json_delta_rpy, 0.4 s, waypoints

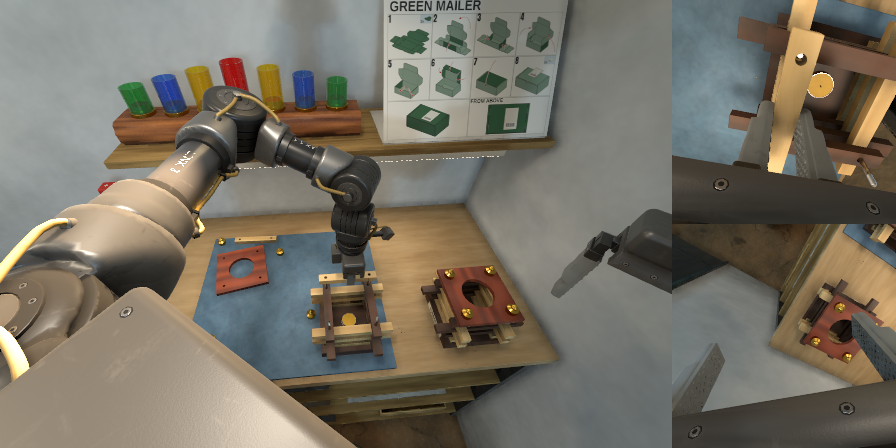R 404 -157 468, 0 0 -100, 19 98 0, 110. L 467 218 172, 0 0 -100, -80 -59 0, 19. Base. Head 32 46. Camera 119 43 761, 59 37 -72, 53 -85 0

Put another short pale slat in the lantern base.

{"right": {"position": {"x": -0.1, "y": 0.0, "z": 0.0}}, "left": {"position": {"x": -0.2, "y": -0.6, "z": -10.2}, "grip": 0.10}}
